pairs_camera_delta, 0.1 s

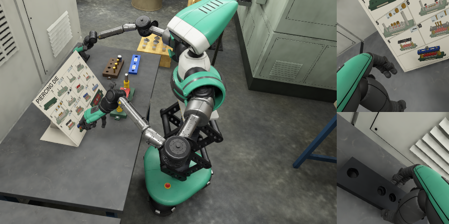R -591 -334 1621, -10 71 70, -99 -15 1, 49, tips 15 18 124, 23 82 125, 6 82 125, -10 40 61, -21 40 55. L -331 63 1087, -10 70 71, 98 -3 17, 54, tips 15 -12 124, 24 -81 126, 6 -82 126, -10 -40 66, -21 -39 59. Base. Camera 1849, 11 -70 -70

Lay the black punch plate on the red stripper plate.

R: position x=-1 y=+0 z=+0 rotation rx=+0.0 ry=+0.1 rz=+0.1 grip=-15 thumb thumb_x=+7 thumb_y=+56 thumb_z=-29 index index_x=-2 index_y=-33 index_z=-8 middle middle_x=-1 middle_y=-31 middle_z=-11 ring ring_x=+0 ring_y=+0 ring_z=-2 little little_x=+0 little_y=+0 little_z=-1 | L: position x=+0 y=+0 z=+0 grip=+1 thumb thumb_x=+0 thumb_y=+1 thumb_z=+0 index index_x=+0 index_y=+0 index_z=+0 middle middle_x=+0 middle_y=+0 middle_z=+0 ring ring_x=+0 ring_y=+0 ring_z=+0 little little_x=+0 little_y=+0 little_z=+0 | base forward=+0 left=+0 turn_left=+0.0
